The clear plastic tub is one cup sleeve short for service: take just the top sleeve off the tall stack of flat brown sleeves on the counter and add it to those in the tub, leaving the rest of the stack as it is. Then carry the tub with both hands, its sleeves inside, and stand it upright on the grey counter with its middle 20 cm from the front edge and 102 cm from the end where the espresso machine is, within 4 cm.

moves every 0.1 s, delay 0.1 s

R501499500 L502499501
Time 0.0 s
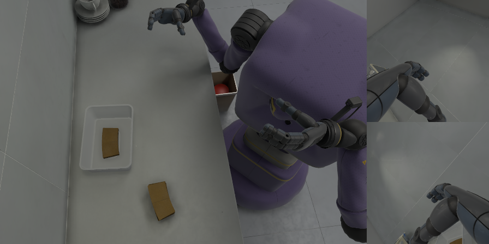C564 R489681418498486401404473506083t517489604i526592607m507592607e551755442 L549642320414491551546530583083t517511604i526408607m507408607e621710275

R502496501e504496505 L502496501e495506508
R502489502e510488513 L502488502e487511522
R502481502e513478517 L503480502e484509532
R502475502e512473519 L503475502e485501534
R502472501e508472520 L502473501e486494532
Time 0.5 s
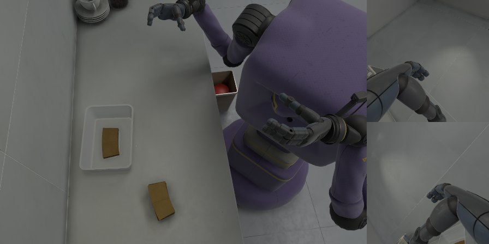C564 R489675419498486401404474506083t517489604i526592607m507592607e554750447 L550636321414491551546531583083t517511604i526408607m507408607e616712283

R501474499e506473517 L501474499e489490527
R500477499e506475513 L500477499e493489524
R501478499e506475512 L500479499e494490524
R501481500e508477509 L501482499e496492525
R501489500e509482506 L501490499e498498525
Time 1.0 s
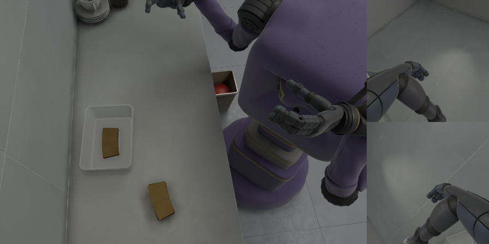C564 R489662418498486401404473506083t517489604i526592607m507592607e559733457 L549622320414491551546531583083t517511604i526408607m507408607e610706301

Re507491504 L501497499e497503518
R501499499
hold
hold
hold
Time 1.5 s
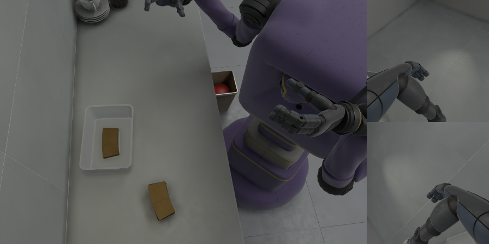C564 R488661418498486401404474506083t517489604i526592607m507592607e561731458 L549622320414491551546530583083t517511604i526408607m507408607e609707306

R502498501
hold
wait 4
R498505489504499501500t500511501i500488500m500488500
R493512476509498501500
R490517466513496501500t500513501i500489500m500489500
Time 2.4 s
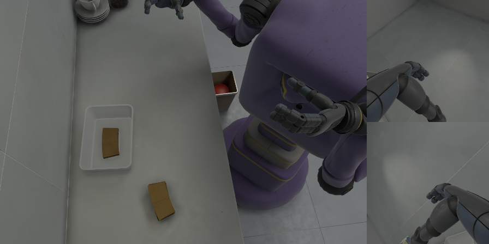C564 R487663415499490400404473503076t517495605i526586607m507586607e560731458 L549622320414491551546531583083t517511604i526408607m507408607e609707306

R488520460515495502500t500512500i500489500m500489500
R486524455517495502500t500513500i500488500m500488500
R484526450519495503500t500512500i500488500m500488500
R484527448520495503500t500511500i500488500m500488500e460492501
R484528447521495503500t500510500i500489500m500489500e456491496
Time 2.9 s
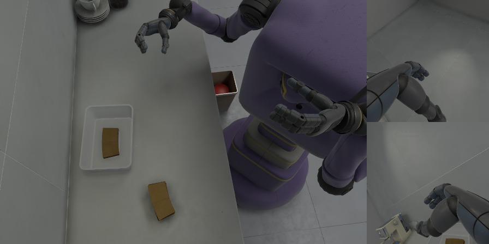C564 R479679388509525404406470483037t517514606i526567607m507567607e544727461 L549622320414491551546531583083t517511604i526408607m507408607e609707306

R485528447520495503500i500494500m500494500
R486528447520495503500t500502500i500496500m500496500
R490528446521497504500t500499500m500499500 L502499500
R496528444521500506500t500503499i500495499m500497499
R504527444521503508500t500500499i500499500m500499500e469500460
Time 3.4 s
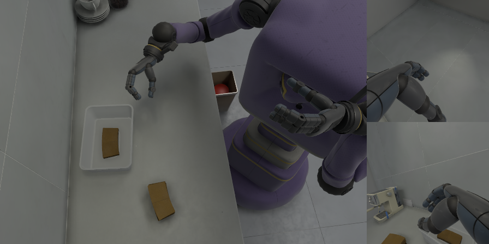C564 R472694362513556418409473467024t517519606i526559607m507559607e524722456 L549622320414491551546531583083t517511604i526408607m507408607e609707306

R511527444521506510500t500502500e478506449
R516526444520508512500i500501500m500501500e487508442
R520525444520509514500e496509437
R522525444520509514500
R522525445520509514500
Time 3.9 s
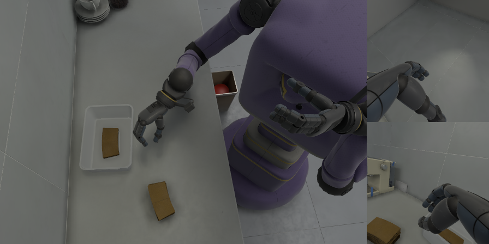C564 R479710332489583445411467468022t517522606i526559606m507559606e515725429 L549622320414491551546531583083t517511604i526408607m507408607e609707306

R521524448519508513500
R519522453517507512500
R517519460514506511500
R514516467512505509500e506488462
R510511475509504507500e498485471
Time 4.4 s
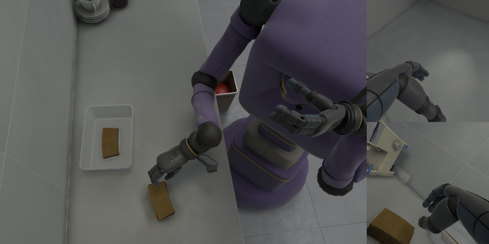C564 R488723305463590478415457468021t517522606i526559606m507559606e521723394 L549622320414491551546531583083t517511604i526408607m507408607e609707306

R507507483506503505500e499488478
R504504491503502502500
hold
hold
hold
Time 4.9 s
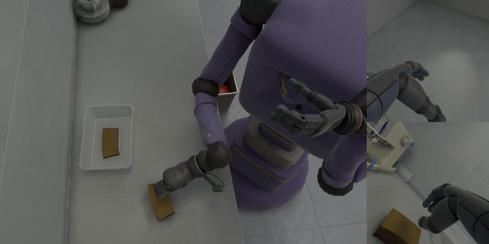C564 R490726300458590484416455468021t517522606i526559606m507559606e521720388 L549622320414491551546531583083t517511604i526408607m507408607e609707306

hold
hold
R501498502
hold
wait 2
R499502499502500496500
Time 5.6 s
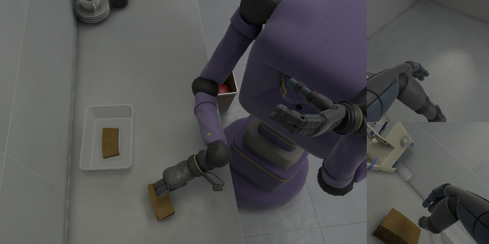C564 R490725301458590484416456468021t517522606i526559606m507559606e521720388 L549622320414491551546531583083t517511604i526408607m507408607e609707306

R498505498503500493500
R497506497503500490500
R496508497504499489500
R495509497505499487500
R495510497505500486500
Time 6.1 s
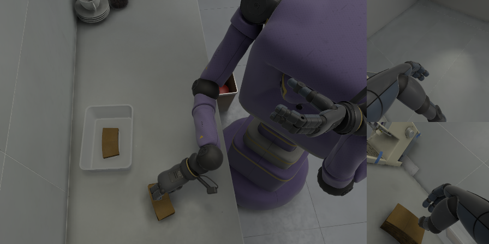C564 R488731299476597491410474465021t517522606i526559606m507559606e521718385 L549622320414491551546531583083t517511604i526408607m507408607e609707306

R495510497504500487500
R496510497504500488500
R496510498504500490500
R496512498503500491500
R498515499502500494500
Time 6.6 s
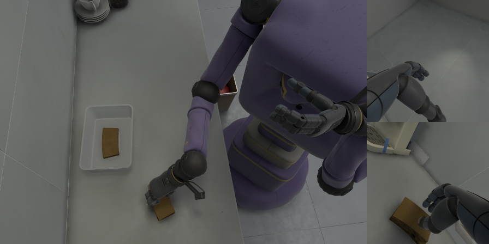C564 R486738297497600499407497464021t517522606i526559606m507559606e521714380 L549622320414491551546531583083t517511604i526408607m507408607e609707306

R500515500
R501514501
R501510501
R501504501
R501500501
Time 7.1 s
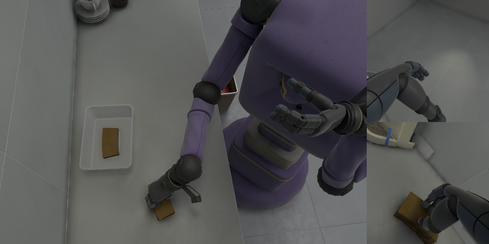C564 R485744297499600500407499464021t517522606i526559606m507559606e522715380 L549622320414491551546531583083t517511604i526408607m507408607e609707306

hold
hold
R500500501
R500502501
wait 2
R501501501
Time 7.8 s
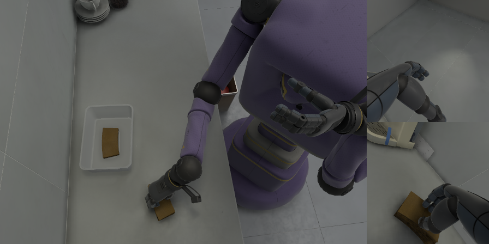C564 R485744297499600499407499463022t517522606i526559606m507559606e522715380 L549622320414491551546531583083t517511604i526408607m507408607e609707306

hold
R501500501t500494500i500507500m500506500
R501494501t500479499i500521499m500518500
R501488501t500469498i500531498m500521501
R500488500t500478499i500522499m500517500
Rt500492500i500509500m500508500
Ri500501500
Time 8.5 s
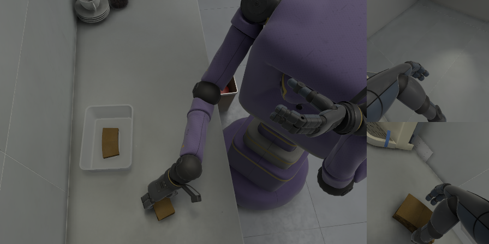C564 R485741297499600500407499464073t517495605i526583606m507583606e522714380 L549622320414491551546531583083t517511604i526408607m507408607e609707306

hold
Rt500502500
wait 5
R501500501
R500502501
R500504501
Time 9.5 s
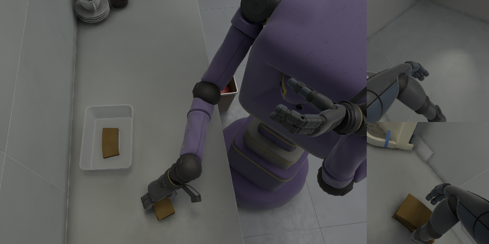C564 R485742297499600500407499464070t517498605i526583606m507583606e522714380 L549622320414491551546531583083t517511604i526408607m507408607e609707306

R501505501
R501506501
R501506501
R501505501
R501503501
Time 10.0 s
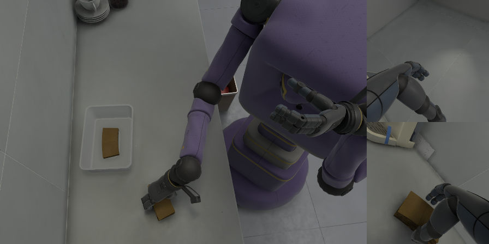C564 R485745297499600500407499464070t517498605i526583606m507583606e522715380 L549622320414491551546531583083t517511604i526408607m507408607e609707306

hold
R501499501
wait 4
R500499500t500506500i500495500m500495500
hold
Rt500506500i500495500m500495500
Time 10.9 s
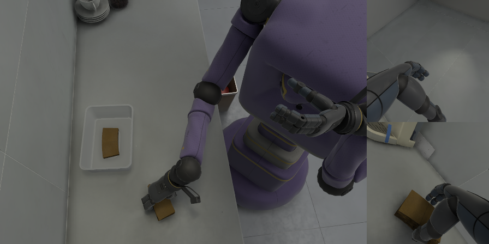C564 R485746297499600500407499464063t517502605i526580607m507580607e522715380 L549622320414491551546531583083t517511604i526408607m507408607e609707306

Rt500506500i500495500m500495500
Rt500506500i500495500m500495500
Rt500502500i500499500m500499500
Rt500505500i500498500
hold
R501498501i500497500m500498500
R501495501
R500491501
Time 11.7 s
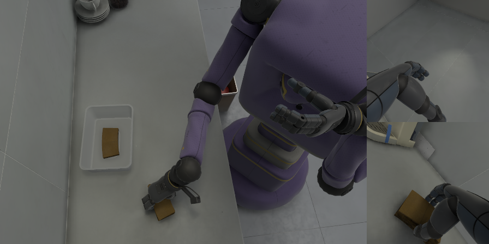C564 R485746297499600500407499464058t517504605i526578607m507578607e522715380 L549622320414491551546531583083t517511604i526408607m507408607e609707306

R500485500
R501481500
R501477500e493492496
R501476501
R501485501
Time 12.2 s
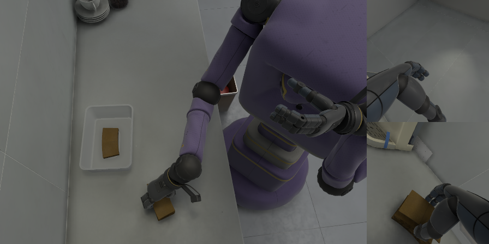C564 R485739297499600500407499464058t517504605i526578607m507578607e521713379 L549622320414491551546531583083t517511604i526408607m507408607e609707306

R501494500
hold
hold
R494494509500501500500
R487490518500502500500e486498511
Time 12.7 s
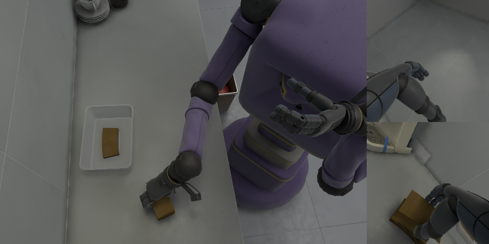C564 R485735297499600500407499464058t517504605i526578607m507578607e520712379 L549622320414491551546531583083t517511604i526408607m507408607e609707306

R480487525500504500500e479496517
R475485530500505500500e479496519
R470486535500506500500
R468490539500507500500
R467494541500507500500
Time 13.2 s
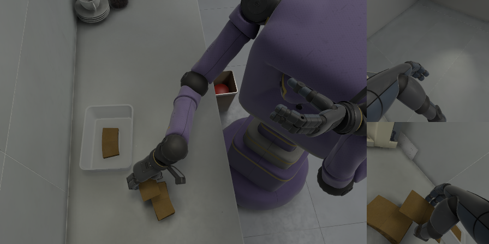C564 R473729310499600500404499471058t517504605i526578607m507578607e511712388 L549622320414491551546531583083t517511604i526408607m507408607e609707306

R466497542500507500500
R465498542500507500500
R466498542500507500500
R467498541500507500500
R469498538500507500500e488495523
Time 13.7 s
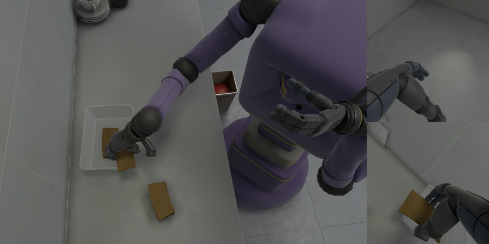C564 R452728335500600500401500485058t517504605i526578607m507578607e503712406 L549622320414491551546531583083t517511604i526408607m507408607e609707306

R472498534501506501500
R477498528500505501500
R483498522500504500500
R488498516500503500500
R494498508
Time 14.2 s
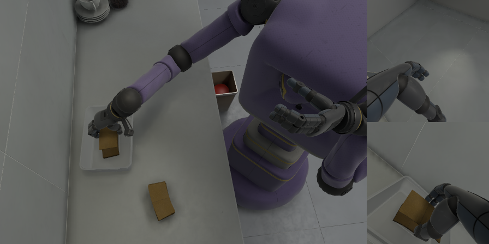C564 R438728350500600500400500495058t517504605i526578607m507578607e499710414 L549622320414491551546531583083t517511604i526408607m507408607e609707305

hold
hold
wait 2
R503498500
hold
hold
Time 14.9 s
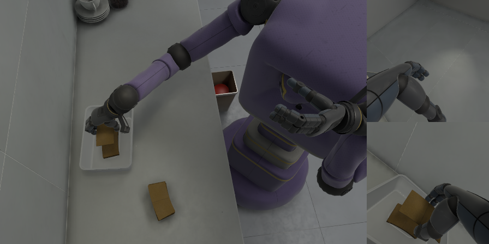C564 R437728351499600500400499495058t517504605i526578607m507578607e499710414 L549622320414491551546531583083t517511604i526408607m507408607e609707305

hold
R501509499500498500500
R500520498500496500500
R499528498500495500500
R498530499500495500500
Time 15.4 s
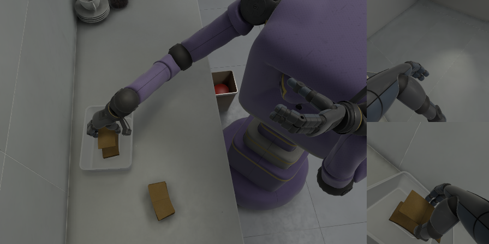C564 R437736350500600500400500491058t517504605i526578607m507578607e500712415 L549622320414491551546531583083t517511604i526408607m507408607e609707305

R499529500
R500525500500498501500
R501521500
R502518500
R502513500
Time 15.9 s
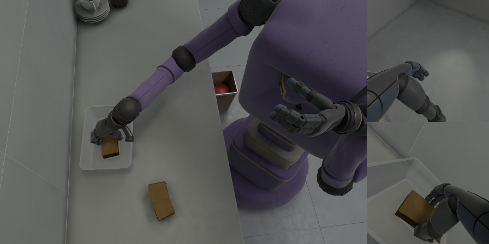C564 R436750350499600500401499487058t517504605i526578607m507578607e503715416 L549622320414491551546531583083t517511604i526408607m507408607e609707305

R501508500
R501503501
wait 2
Rt500503500i500498500m500499500
Rt500501500i500499500
Rt500499500i500501500m500501500
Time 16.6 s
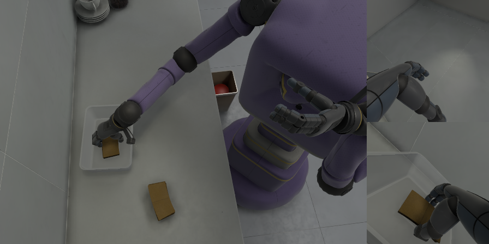C564 R436753350499600500401499487058t517504605i526578606m507578606e504716416 L549622320414491551546531583083t517511604i526408607m507408607e609707306

Rt500497500i500503500m500503500
Rt500495500i500505500m500505500
hold
Rt500496500
Ri500499500m500499500
R501498500t500499500i500499500m500499500
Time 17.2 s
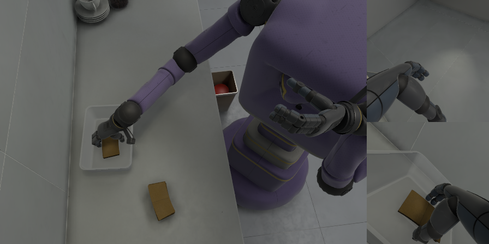C564 R436753350499600500401499487069t517498605i526582606m507582606e504716416 L549622320414491551546531583083t517511604i526408607m507408607e609707305

hold
R501497500
R501490500
R501481500
R501472500
R502467500
R502465500e491489499
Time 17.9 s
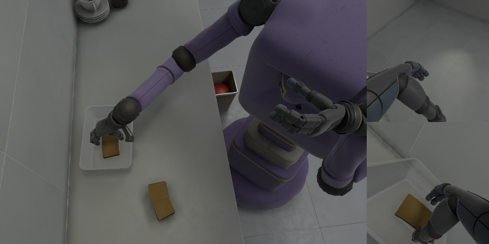C564 R436746350499600500401499487069t517498605i526582606m507582606e503715416 L549622320414491551546531583083t517511604i526408607m507408607e609707305

R501466500
R501471500
R502478500
R501487500
R501494500
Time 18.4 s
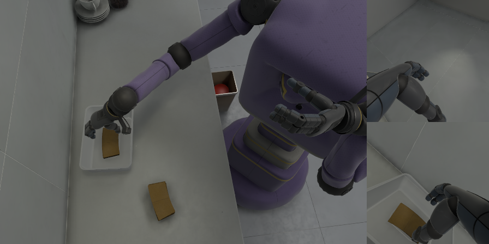C564 R436730350499600500401499487069t517498605i526582606m507582606e499710415 L549622320414491551546531583083t517511604i526408607m507408607e609707306

hold
hold
L502499500
L502502500e497505505
R502497500e497504498 L501506500e495509508
Re495506498 L501509500e494512507
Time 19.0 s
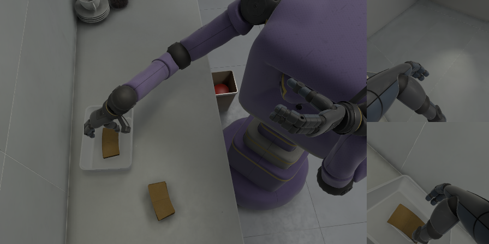C564 R436730350499600500401499487069t517498605i526582606m507582606e498711415 L549623320414491551546531583083t517511604i526408607m507408607e608709307

Re495508497 L502510500e493514506
Re494511496 L502513499e493516506
R501497500e493512496 L502515500e492518506
Re492513495 L501518500e492520505
Re492514494 L501519500e492521504
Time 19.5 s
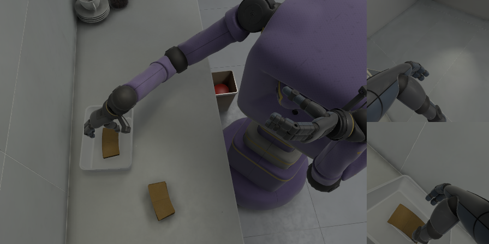C564 R436730350499600500401499487069t517498605i526582606m507582606e496715414 L549630319414491551546531583083t517511604i526408607m507408607e605716310

Re492514494 L502519500e492521504
Re491514494 L503519501e492521504
Re491514493 L502519501500500500500e491522504
Re491514492 L501519501e491521503
Re491513492 L502517501e491519503
